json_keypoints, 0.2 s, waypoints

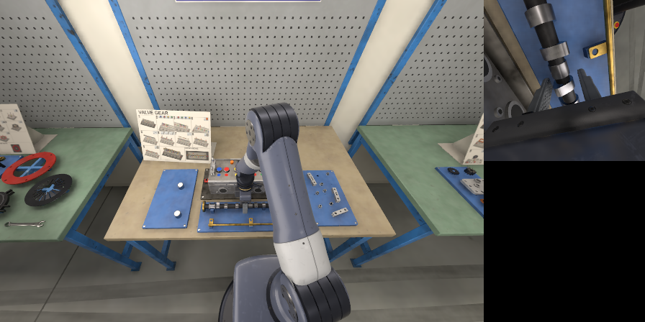R 406 139 28, -25 0 -97, -97 -2 25, 46. Base. Head 0 48. Camera 20 154 778, 67 0 -74, 0 -100 0
{"arm": {"points": [436.2, 139.9, 144.6, 437.9, 140.0, 20.2, 374.2, 138.9, 36.7]}, "base": [0.0, 0.0, 0.000], "head": [0.001, 0.838]}

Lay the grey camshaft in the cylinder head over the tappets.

{"arm": {"points": [437.4, 139.1, 144.9, 417.1, 139.2, 26.1, 396.3, 139.1, 31.6]}, "base": [0.0, 1.0, 0.000], "head": [0.000, 0.837]}
